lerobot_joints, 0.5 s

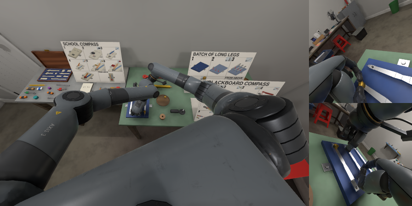R joints 33 34 -38 70 93 -71 -83, 542 -135 21, -2 14 -99, -14 98 14, 0, tips 35 77 94, 30 110 121, 6 40 65, -13 38 59. L joints 71 2 -99 66 93 -96 -156, 423 -35 24, 0 0 -100, 56 -83 0, 2, tips 17 -33 107, 25 -58 109, 6 -45 63, -14 -43 57. Torso joints 740. Base. Head -24 61. Camera 109 -26 696, 44 -19 -88, -40 -92 0
{"right_j1.pos": 33.1, "right_j2.pos": 33.8, "right_j3.pos": -38.5, "right_j4.pos": 70.2, "right_j5.pos": 92.7, "right_j6.pos": -71.0, "right_j7.pos": -83.1, "right_grip.pos": 0, "right_thumb_x.pos": 35.0, "right_thumb_y.pos": 77.2, "right_thumb_z.pos": 94.1, "right_index_x.pos": 29.5, "right_index_y.pos": 110.1, "right_index_z.pos": 120.9, "right_middle_x.pos": 5.6, "right_middle_y.pos": 40.2, "right_middle_z.pos": 64.9, "right_ring_x.pos": -13.0, "right_ring_y.pos": 37.8, "right_ring_z.pos": 59.5, "left_j1.pos": 71.2, "left_j2.pos": 2.2, "left_j3.pos": -98.8, "left_j4.pos": 65.9, "left_j5.pos": 92.8, "left_j6.pos": -95.7, "left_j7.pos": -156.0, "left_grip.pos": 2, "left_thumb_x.pos": 16.9, "left_thumb_y.pos": -32.9, "left_thumb_z.pos": 107.4, "left_index_x.pos": 24.9, "left_index_y.pos": -57.5, "left_index_z.pos": 109.5, "left_middle_x.pos": 5.6, "left_middle_y.pos": -44.7, "left_middle_z.pos": 63.4, "left_ring_x.pos": -13.6, "left_ring_y.pos": -42.9, "left_ring_z.pos": 56.7, "t1.pos": 739.9, "forward.pos": 0.0, "left.pos": 0.0, "turn_left.pos": 0.0, "pan.pos": -23.7, "tilt.pos": 61.5}

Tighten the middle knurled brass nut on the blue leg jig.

{"right_j1.pos": 33.1, "right_j2.pos": 33.8, "right_j3.pos": -38.8, "right_j4.pos": 70.2, "right_j5.pos": 92.3, "right_j6.pos": -70.8, "right_j7.pos": -82.9, "right_grip.pos": 0, "right_thumb_x.pos": 35.0, "right_thumb_y.pos": 77.0, "right_thumb_z.pos": 94.3, "right_index_x.pos": 30.5, "right_index_y.pos": 107.5, "right_index_z.pos": 120.9, "right_middle_x.pos": 5.6, "right_middle_y.pos": 39.6, "right_middle_z.pos": 65.0, "right_ring_x.pos": -12.8, "right_ring_y.pos": 37.8, "right_ring_z.pos": 59.4, "left_j1.pos": 71.1, "left_j2.pos": 1.9, "left_j3.pos": -98.9, "left_j4.pos": 65.4, "left_j5.pos": 92.8, "left_j6.pos": -95.7, "left_j7.pos": -156.1, "left_grip.pos": 6, "left_thumb_x.pos": 16.9, "left_thumb_y.pos": -29.6, "left_thumb_z.pos": 107.3, "left_index_x.pos": 25.0, "left_index_y.pos": -60.5, "left_index_z.pos": 109.5, "left_middle_x.pos": 5.6, "left_middle_y.pos": -44.7, "left_middle_z.pos": 63.3, "left_ring_x.pos": -13.5, "left_ring_y.pos": -42.9, "left_ring_z.pos": 56.6, "t1.pos": 739.7, "forward.pos": 0.0, "left.pos": 0.0, "turn_left.pos": 0.0, "pan.pos": -23.6, "tilt.pos": 61.4}
